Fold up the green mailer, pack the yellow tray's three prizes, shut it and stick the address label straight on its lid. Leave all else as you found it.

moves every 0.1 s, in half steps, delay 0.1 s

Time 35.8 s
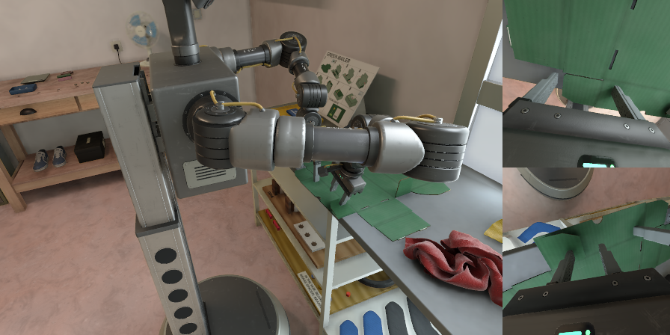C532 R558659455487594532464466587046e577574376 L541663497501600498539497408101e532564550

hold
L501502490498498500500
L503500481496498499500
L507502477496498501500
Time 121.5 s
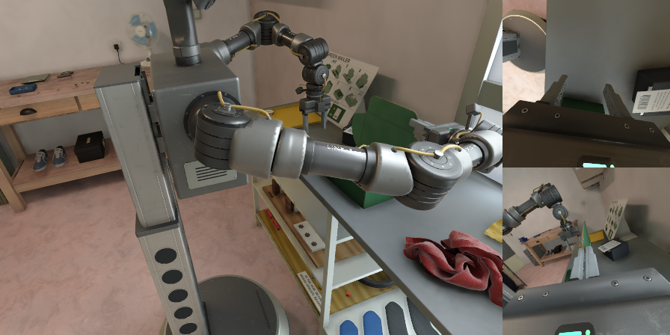C532 R612602467461500592592511539001e575586375 L551638537502600496592500539068e508547579

L453514630502500502500
L451516630
L453514630
L455514627502500500500e419508541
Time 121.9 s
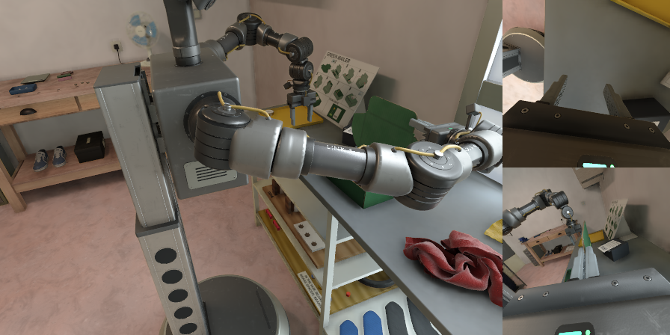C532 R612602467461500592592511539001e575587375 L541641563501600496592501539068e491549592

L453514630504500501500
L453514630
L453514628
L453514630
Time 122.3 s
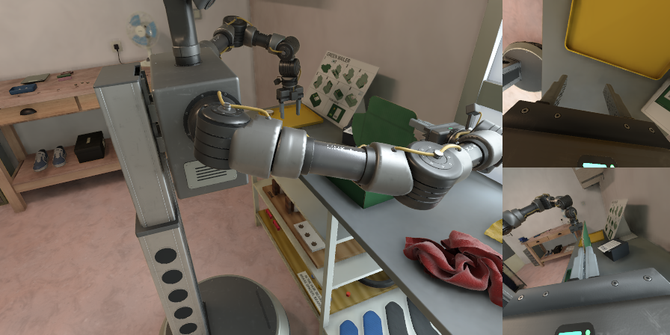C532 R612602467461500592592511539001e575586375 L532643588500600498592501539068e476552599

L451516630
L453516630504500501500e473508508
L453514628
L456512631
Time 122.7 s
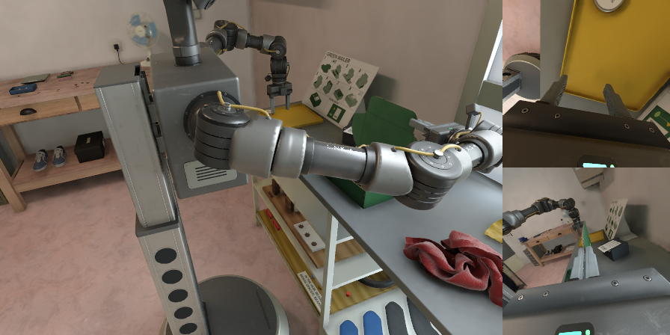C532 R612602467461500592592511539001e575586375 L522646614500600498592501539068e467555603

L457514625
L463512610504500499500e520528497
L470508587e522528497
L485504551e518522498
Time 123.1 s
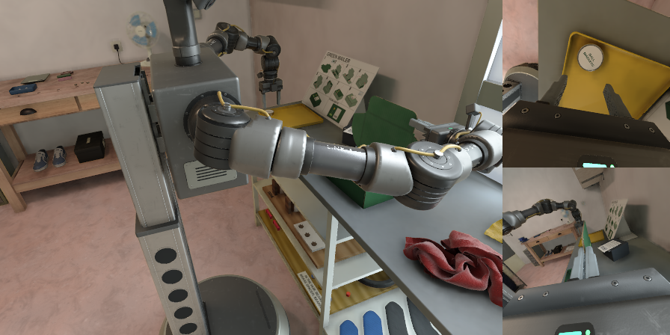C532 R612602467461500592592511539001e575586375 L513649638500600499592500539068e468558603

L497502519
hold
hold
hold
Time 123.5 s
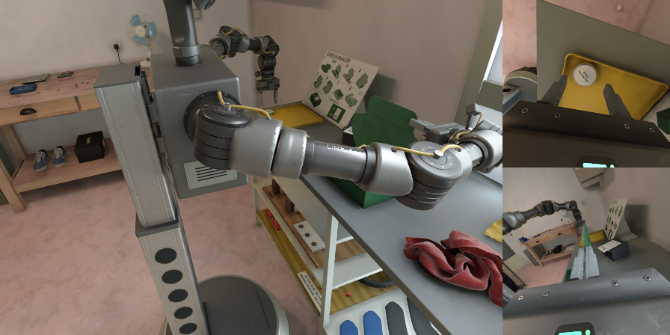C532 R612602467461500592592511539001e575587375 L511649645500600500592500539068e470561602

hold
hold
L500502500
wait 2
L502500500
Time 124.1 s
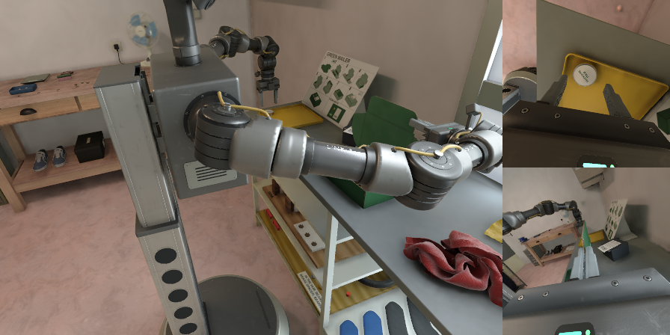C532 R612602467461500592592511539001e575587375 L511650645500600500592500539068e470561602

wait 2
L500512500500502500500
L500526500500504500500
L500540500500508500500
L502544500500510500500
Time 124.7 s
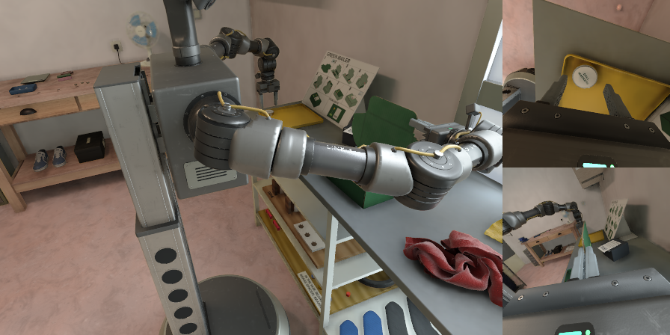C532 R612602467461500592592511539001e575587375 L511653645500600500593500537068e470562602

L502542500500510500500
L502534500
L500520500500504500500
hold
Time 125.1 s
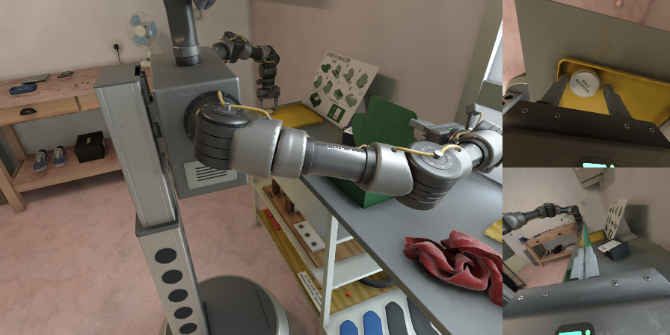C532 R612602467461500592592511539001e575587375 L511661645500600500595500532068e472567602

hold
L500500500500500500483
hold
hold
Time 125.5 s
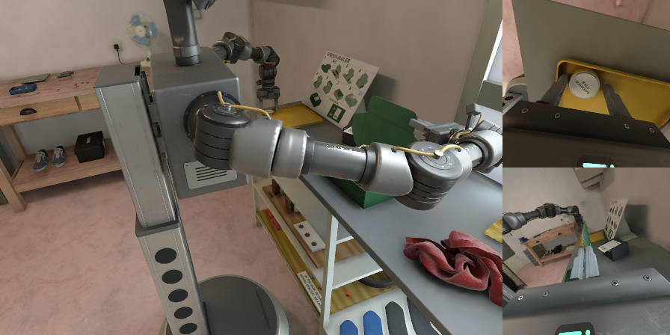C532 R612602467461500592592511539001e575587375 L511661645500600500595500531065e472568602

hold
hold
hold
L502476498
L503454494
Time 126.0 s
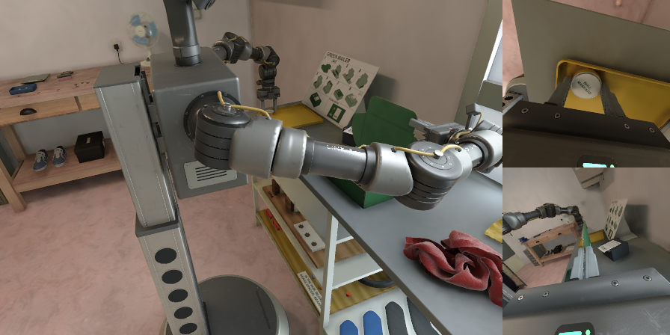C532 R612602467461500592592511539001e575587375 L511661645500600500595500531054e472568602

L514438468500498500500
L525438436
L539452402
L544472383500498500500
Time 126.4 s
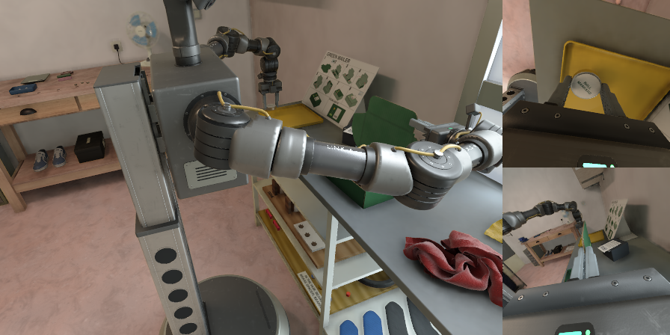C532 R612602467461500592592511539001e575587375 L514650637500600500595500532054e468561603

L547484374
L551486372
L551486370498498500500e535480489
L551488370498496500500
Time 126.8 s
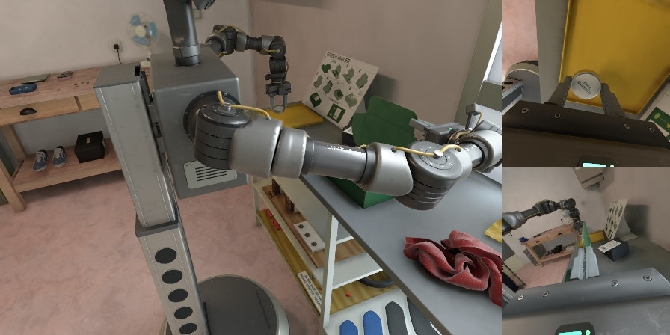C532 R612602467461500592592511539001e575587375 L524646612500600501594499533054e466559603

L549488372e554478482
L551488370e567470475
L551486370498498500500
L549486370
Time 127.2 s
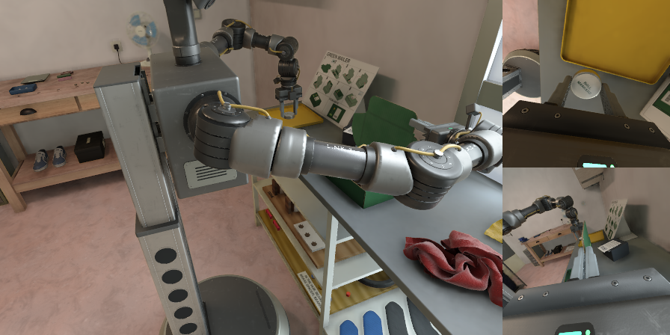C532 R612602467461500592592511539001e575586375 L533644587500600501594500535054e476554600

L549486370498496502500
L549488372e588476450
L549488374500498500500e592468437
L549486372500498500500e589470431
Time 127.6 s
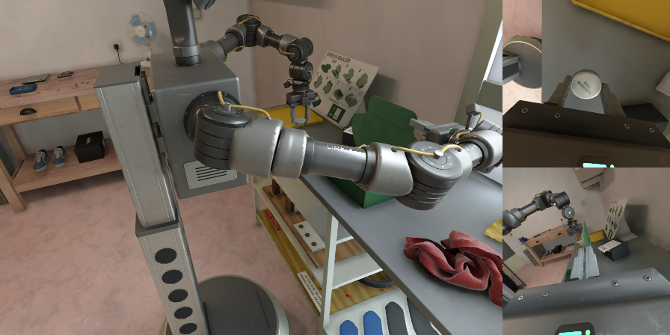C532 R612602467461500592592511539001e575587375 L543641562499600500593500537054e492550592

L547486372e587484427
L551486372498498500500e584488422
L552488376e581494416
L552490376500498500500e577494411
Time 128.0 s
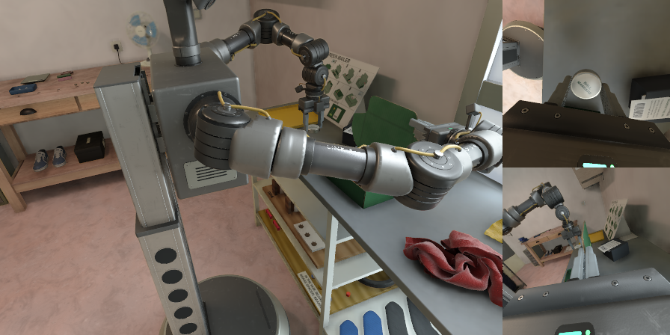C532 R612602467461500592592511539001e575587375 L553638537499600500592500538054e510546577

L552494380e572498405
L555498383e565502402
L557500385e560506397
L557502387e554508394
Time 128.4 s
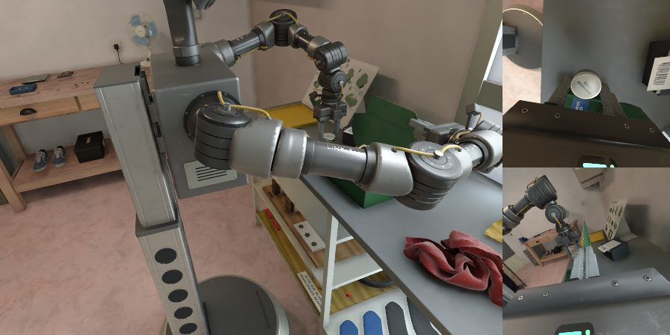C532 R612602467461500592592511539001e575586375 L563637513499600501592501539054e525545558

L557504387e547510389
L556512393e539514390
L542540422
L526570452
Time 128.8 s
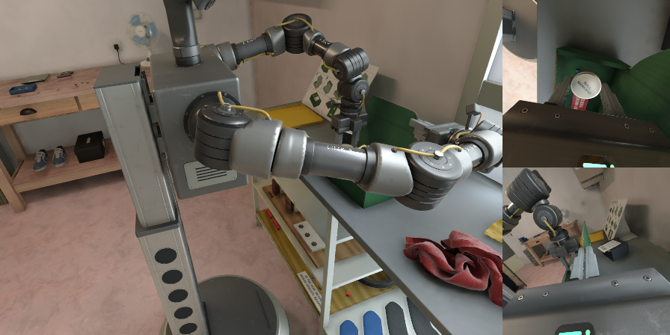C532 R612602467461500592592511539001e575587375 L574639492499600501592501539054e535548536

L510590483
L504588497
L500568502
L500544500500500498512
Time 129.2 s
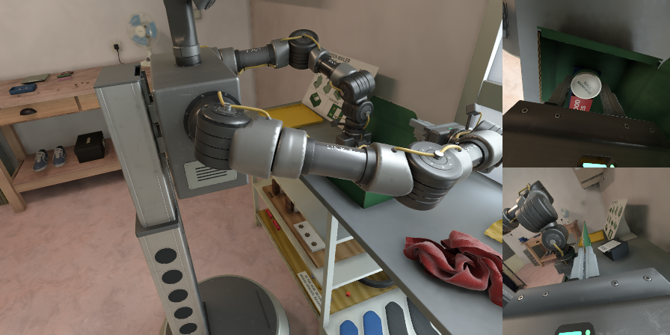C532 R612602467461500592592511539001e575587375 L576655488499600501592501539054e538559528

L500518500
hold
hold
hold
hold
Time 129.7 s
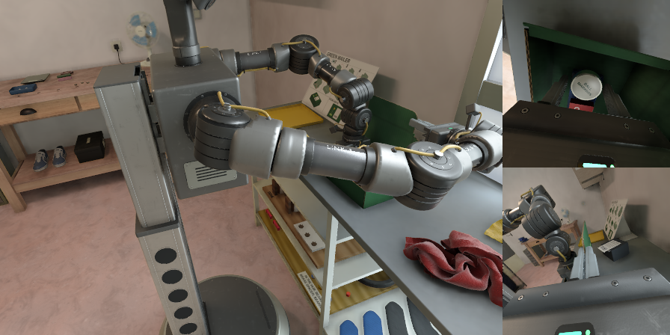C532 R612602467461500592592511539001e575587375 L576659487500600501592500539066e539563527

L500470500
L498436500500500500497
L495400505498506500500e489422520
L487388512498520500500
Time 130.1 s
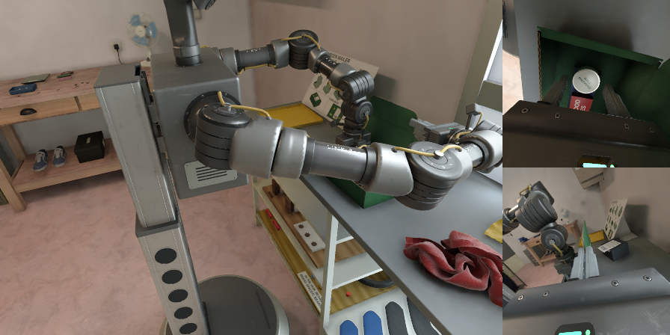C532 R612602467461500592592511539001e575587375 L576651488500600500592500539063e538559529

L470390534495550497490
R500504498500500498500 L453406553493578495481
R496506499506500485500 L449424568493596493500
R492506497512500470500 L457434567493604493494
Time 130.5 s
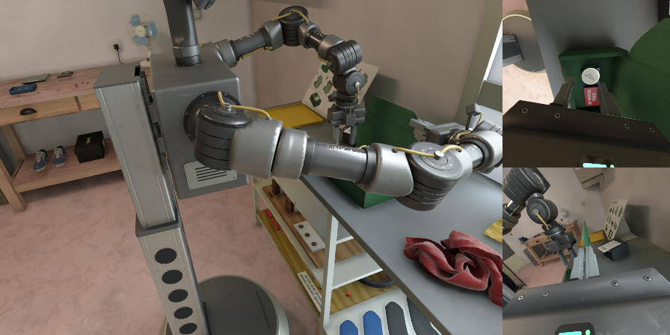C532 R611602467461500592592510539001e575587375 L569631495503600497600497502044e533542540

R487510494520500453500 L474442562497606492500e447440566
R483512492524500442500 L490450556499606492500
R483514490527500436500 L503458552501604492500
R485518492527502434500 L513464551501604492495
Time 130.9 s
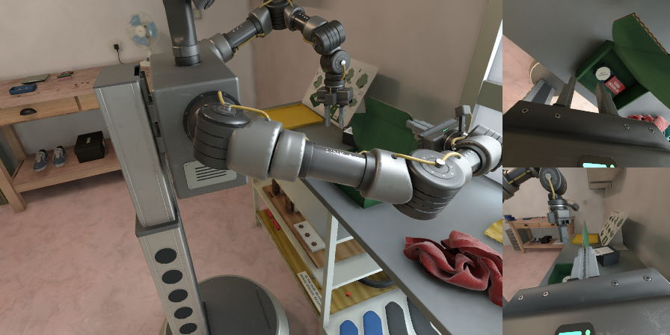C532 R608602466461500592589475538001e574588370 L564620507505600492576491436038e522530554

R487520492527500434500 L521464550503606492500
R487522494527500434500 L523468547503604490500e475462506
R487524492527500434500 L526470545503606490500
R487526494527500434500 L528474541503606490500
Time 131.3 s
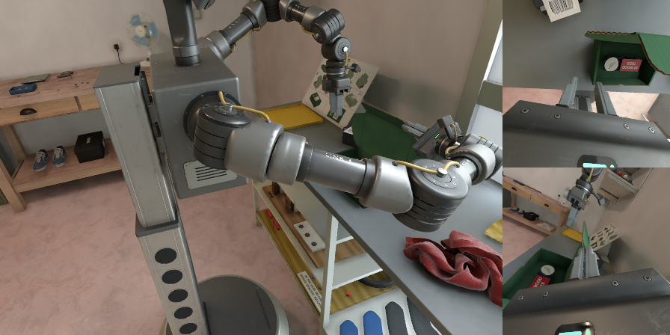C532 R605604465461500592568432528001e572590364 L568613516505599490515489402033e516524557

R491528493527500434500 L536484529503606490500
R493530495527500434500 L543494518505606489497e511496478
R495530497527500434500 L552504509505606489500e524510470
R497532496525500436500 L555510501505602489500e530520468
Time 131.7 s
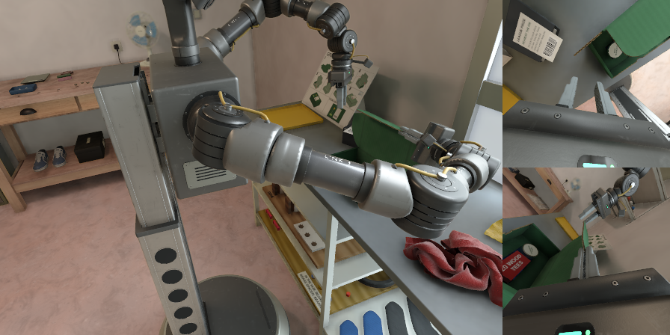C532 R603607464461499592530406512001e571590361 L574609522504599489446493416033e516520555

R500528498521500445500 L552512497505590489500e530524470
R500524498515500460529 L542510498503572492500e525522476
R502514500503500490500 L524506501501542496500
R504500499491500519500
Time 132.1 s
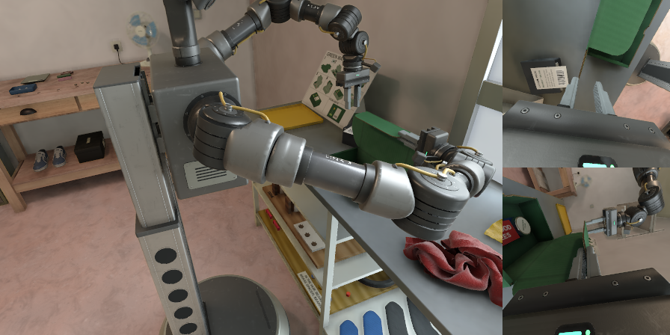C532 R603611463461500592497400499012e571591360 L584611521504599489409499458030e521524549

R500482500479500549500
R495472497473500564500 L498500500500500498500
R498474486469500571500
R508478473473500564500 L500500500
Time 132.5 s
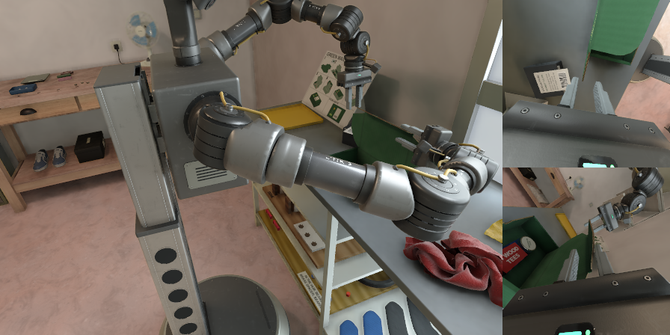C532 R603608463461500592530405512030e571591360 L584611521504599489408500461030e522524548

R518486441479498537500
R527490416486492502500
R524490424486482459500
R516488451484472431500
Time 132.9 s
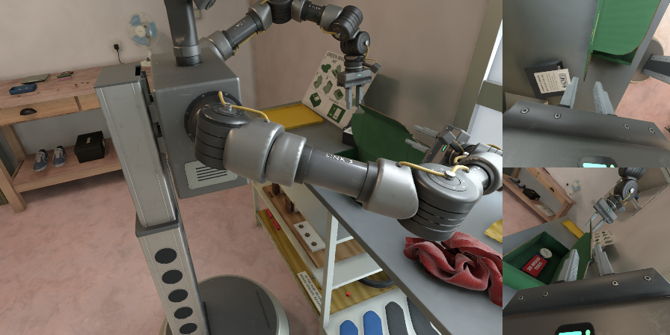C532 R607605451459505591546415526030e571586355 L584611521505599489408500461030e522524549

R513486476480466416500
R514488482478466412500
R516486482478464410500
R517488477480464412500
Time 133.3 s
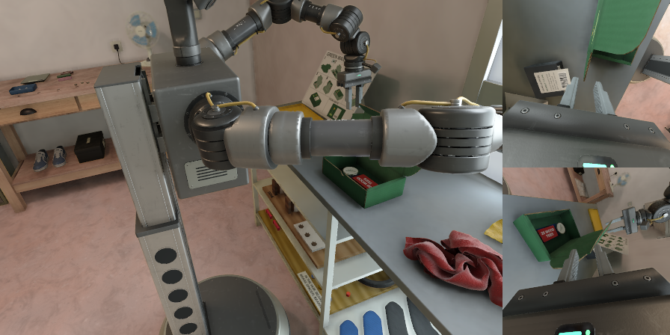C532 R610603446453542578488410541030e574560361 L584612522505599489408500461030e522524549

R518492481480458414500
R516498488479454418500
R514506498478444426500e484416571
R509516505479436434500e489444582
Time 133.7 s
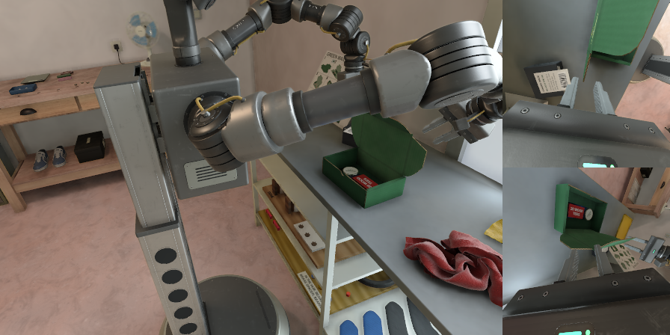C532 R613602442468575558431439539030e571535369 L584611521505599489408500461030e522524548

R506526511476428445500e493464596
R504530516475424449500e492472602
R503532520475422451500e490480600
R501532522475422453500e488486586
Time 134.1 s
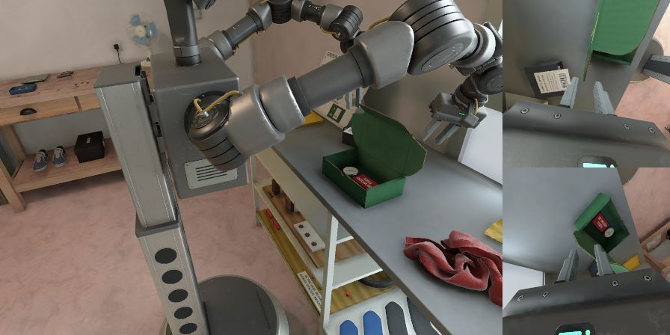C532 R614606444478592532403476503030e569526387 L584611521505599489408500461030e522524549

R502526518478432461500e489492566
R504518514481446468500e492496547
R503512508489470481500
R500506502495488493500
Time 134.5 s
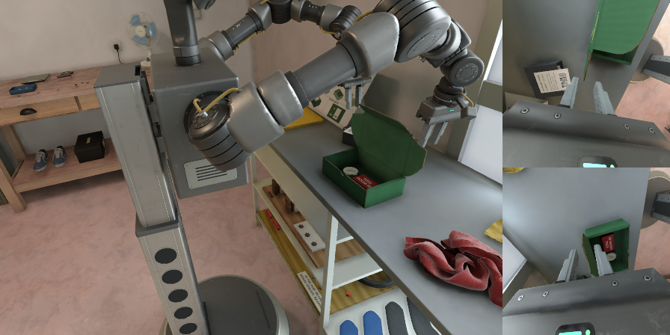C532 R615611448494599512407498463030e567524400 L584611522505599489408500461030e522524549

hold
hold
hold
hold
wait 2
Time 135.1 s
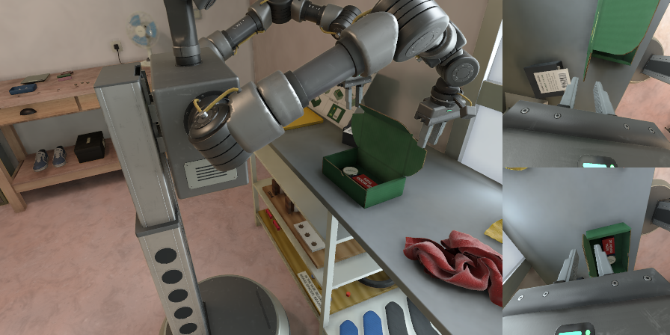C532 R615612448495599511408499461030e567524402 L584612521505599489408500461030e522524549

hold
R503508504 L500508500
R503518506500498500495 L502518500500498500496
R503532508e515532504 L502532500
R501538506500498500492e518540498 L504538497500498500496
R501536504e516536496 L503534495
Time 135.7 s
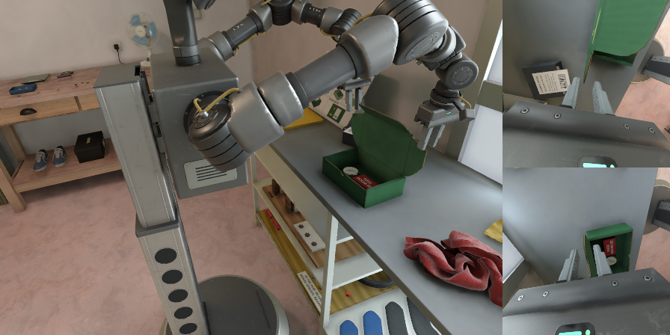C532 R616615449495599511408499460025e568527403 L584615521505599489408500460026e523526549

R498528502e510524499 L501526496
R498514502e506514499 L500512498
hold
hold
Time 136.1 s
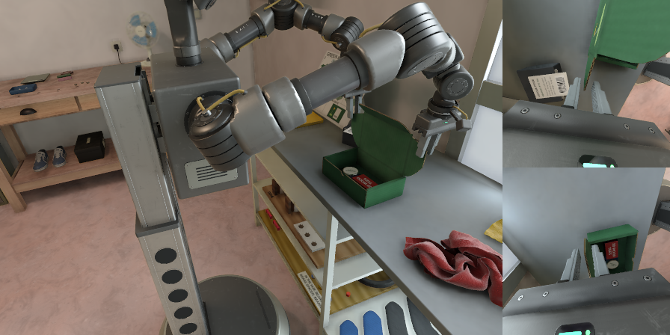C532 R616621449494599511408499460022e570533402 L585620521505599489408500460022e524530549

R500500500500500500478 L500500500500500500478
hold
hold
hold
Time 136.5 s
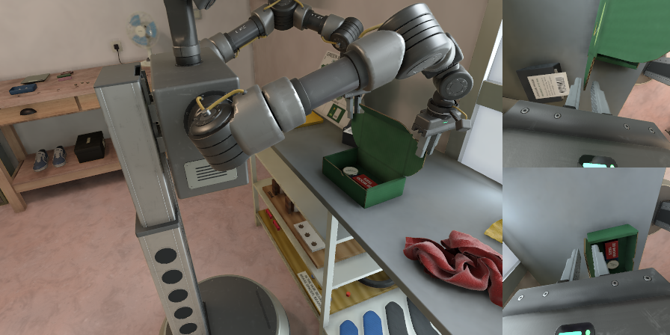C532 R616620450495599511408499460022e571533402 L585620521505599489408500460012e524530549

L498500500
hold
hold
hold
R492500497500518500500e506508483 L494500497500484500500
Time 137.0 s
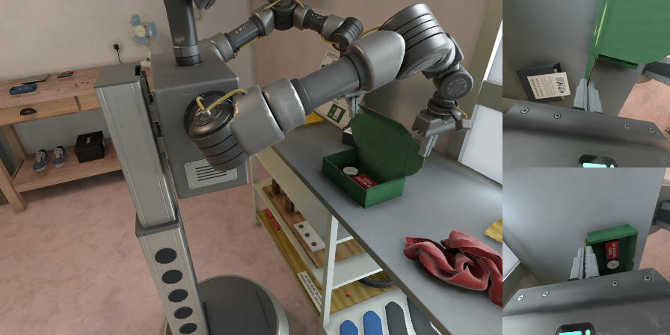C532 R616621450495599511408499460001e571533402 L585620521505599489408500460002e524530549

R483500496500538500500e509512466 L487500492500464500500
R473500496500560500500e510510454 L479500483500442500500
R467500496500570500500 L475500477500430500500
R464500501500576500500 L476500473500424500500
